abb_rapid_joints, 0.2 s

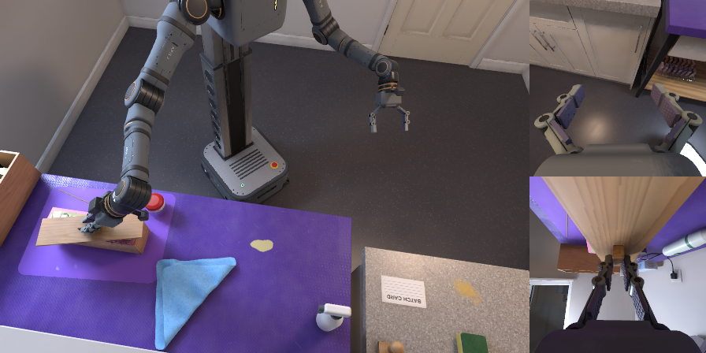R joints 30 54 57 -2 -100 87, 379 -762 155, -38 -62 -69, 86 -52 -1, 15. L joints 6 24 96 56 -52 144, 614 232 66, 72 -44 -54, -51 -86 2, 106. Torso joints 800. Camera 924 -610 1011, -39 33 -86, 60 80 3
T_ROB_R: MoveAbsJ [29.9,54.1,57.4,-2.0,-99.6,87.1], vmax, fine, tool0;
T_ROB_R: g_MoveTo 15.2;
T_ROB_L: MoveAbsJ [5.5,23.7,96.0,55.8,-51.7,143.8], vmax, fine, tool0;
T_ROB_L: g_MoveTo 106.0;
Set_torso [800.3];

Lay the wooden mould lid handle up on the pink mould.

T_ROB_R: MoveAbsJ [36.6,52.0,46.6,-7.5,-100.9,91.9], vmax, fine, tool0;
T_ROB_R: g_MoveTo 0.1;
T_ROB_L: MoveAbsJ [5.6,23.7,96.0,55.8,-51.7,143.8], vmax, fine, tool0;
